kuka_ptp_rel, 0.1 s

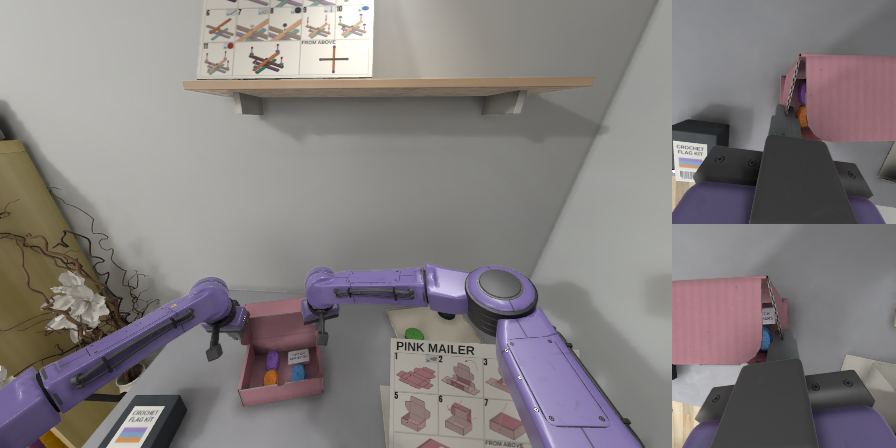R joints 106 29 65 89 -71 -75 82, 609 -114 988, 33 1 -94, 1 -100 -1, 2. L joints 89 30 88 79 -77 -84 58, 642 110 987, 32 -10 -94, -30 -95 0, 2. Torso joints 790. Base. Camera 137 -27 1539, 87 -26 -43, -29 -96 0

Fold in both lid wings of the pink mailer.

R: PTP_REL {A1 0.64, A2 -2.14, A3 -1.06, A4 -1.30, A5 0.91, A6 -0.76, A7 4.81}
R: GRIP(0.0)
L: PTP_REL {A1 0.66, A2 -1.56, A3 -1.03, A4 -1.06, A5 -0.11, A6 -0.58, A7 3.88}
L: GRIP(0.0)
